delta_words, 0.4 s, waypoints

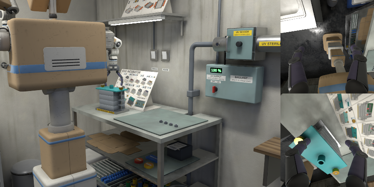R -200 278 1946, -1 100 0, 99 1 15, 98, tips 0 -56 147, 0 59 147. L -745 60 1553, 0 100 1, 82 0 58, 126, tips 0 75 146, 0 -74 147. Base. Camera 458, 0 18 98, 100 1 0

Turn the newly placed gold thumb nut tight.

R left 14 down 1 near 25 tipnear 1 ccw 2 tipright 1 open 4t500495499i500500500 L left 2 near 2 tipaway 0 B500500500
